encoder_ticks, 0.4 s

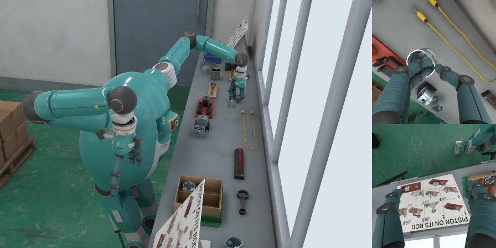R joints 80 142 -52 108 126 -105 -92, 203 -526 337, 0 0 -100, 0 100 0, 126, tips 0 -75 146, 12 74 147, -12 74 147. L joints 113 112 -106 107 -81 82 -24, 360 522 135, -2 9 -100, 77 -63 -7, 3, tips 0 9 145, 12 -11 146, -12 -12 146. Torso joints 462. Base. Camera 575 -1295 982, -23 84 -49, 96 29 5
2960,3664,1455,3276,3476,858,997,126,0,-75,146,12,74,147,-12,74,147,3328,3322,843,3268,1124,2982,1770,3,0,9,145,12,-11,146,-12,-12,146,462,0,0,2048

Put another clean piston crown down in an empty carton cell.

2960,3664,1455,3276,3476,859,997,126,0,-75,146,12,74,147,-12,74,147,3336,3286,891,3364,1150,3006,1711,0,0,-14,131,12,9,136,-12,7,138,462,0,0,2048
